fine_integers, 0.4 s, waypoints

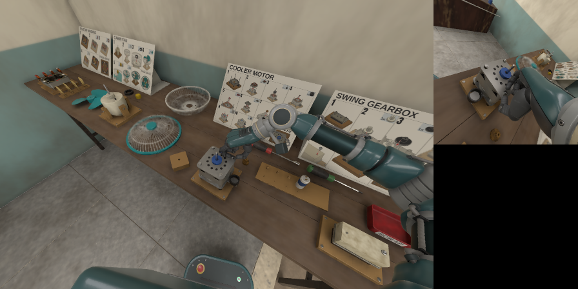R 453 22 116, -6 13 -99, -14 98 13, 7, tips 18 31 106, 18 63 108, 6 43 74, -10 40 66, -21 39 59. Base. Camera 129 13 566, 63 13 -76, 20 -98 0
45311,2203,11638,2281,-30803,-2036,721,1756,3099,10607,1769,6342,10757,644,4298,7423,-1009,4025,6617,-2133,3882,5939,0,0,0

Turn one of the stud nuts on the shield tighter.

45327,2185,11286,2276,-30811,-2028,660,1753,3260,10650,1812,6082,10750,638,4322,7371,-1011,4025,6628,-2107,3886,5945,3,4,1
